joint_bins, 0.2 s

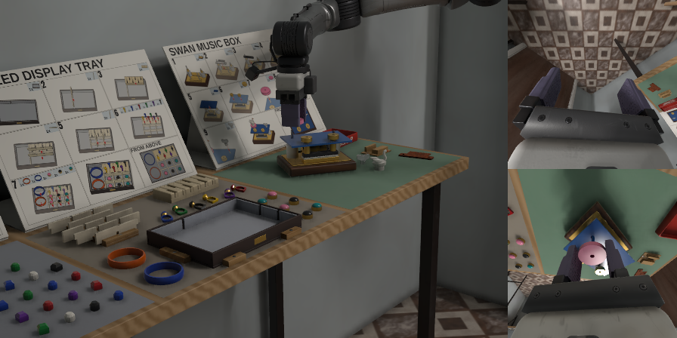R joints 39 79 -42 72 83 -85 91, 430 -685 113, 0 0 -100, -98 18 0, 41. L joints 88 10 -82 91 88 -97 81, 497 -48 232, 0 0 -100, 0 -100 0, 94. Torso joints 367. Base. Camera 1998 -544 479, -95 -14 -29, -14 99 -3

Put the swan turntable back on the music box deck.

127 128 128 125 129 129 125 84 128 128 128 128 128 128 128 255 128 128 128 128
